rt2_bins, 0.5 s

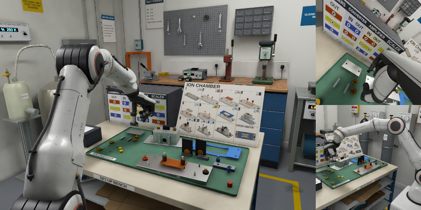R 784 191 89, -1 -1 -100, 99 -10 -1, 31, tips 22 30 158, 23 103 160, 9 61 105, -14 57 94, -31 55 84. Base. Camera -169 -343 491, 88 40 -27, 40 -91 -3

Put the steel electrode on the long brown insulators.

0 160 172 103 128 127 132 197 128 128 128 128 128 128 128 128 128 128 128 128 128 128 128 128 128 128
